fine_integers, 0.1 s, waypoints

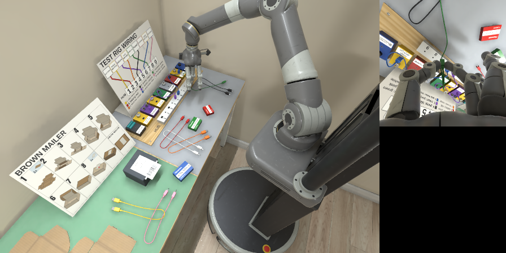R 671 -128 933, 1 6 -100, -81 59 3, 5, tips 0 -16 175, 30 97 175, 0 13 177, -30 97 175. Base. Camera 64 595 1777, 37 -44 -82, -76 -65 0
67110,-12849,93345,-14077,27730,759,520,0,-1563,17496,3034,9668,17512,0,1287,17722,-3034,9693,17527,0,0,0

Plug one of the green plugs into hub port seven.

68333,-10465,93340,-13916,27603,1074,0,0,555,16446,3034,9555,17599,0,-2060,15853,-3034,9505,17585,62,-2,-8
